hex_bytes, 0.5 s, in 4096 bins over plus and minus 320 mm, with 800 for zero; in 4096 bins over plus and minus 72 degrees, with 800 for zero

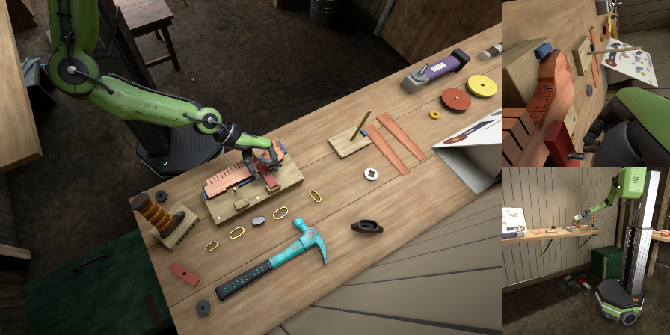R 39 704 324, 33 69 -65, 90 -3 43, 26, tips 15 18 124, 15 75 125, 7 44 73, -10 40 66. Base. Camera 1623, -1 90 43, 100 1 0

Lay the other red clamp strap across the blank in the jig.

8669516097AE7B3774B48800800800800800800800800800800800800800800800
